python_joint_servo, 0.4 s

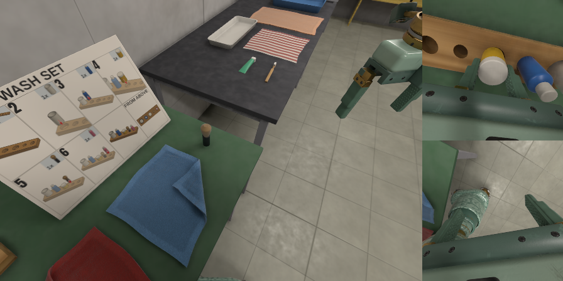R joints 117 64 -92 113 -120 125 -2, 431 -310 1081, 0 0 -100, 15 -99 0, 110. L joints 93 139 -109 120 105 -80 66, 96 577 874, 0 -1 -100, -88 47 0, 44. Torso joints 303. Base. Head 0 52. Camera 155 0 1332, 62 0 -79, 0 -100 0
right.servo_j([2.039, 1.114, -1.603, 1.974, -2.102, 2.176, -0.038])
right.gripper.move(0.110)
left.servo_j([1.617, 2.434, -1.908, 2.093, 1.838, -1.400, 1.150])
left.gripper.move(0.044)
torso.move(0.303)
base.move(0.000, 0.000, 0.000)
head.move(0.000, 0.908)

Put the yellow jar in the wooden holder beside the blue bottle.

right.servo_j([2.039, 1.113, -1.604, 1.974, -2.102, 2.177, -0.038])
left.servo_j([1.640, 2.417, -1.969, 2.071, 1.787, -1.357, 1.142])
left.gripper.move(0.039)
head.move(-0.002, 0.908)
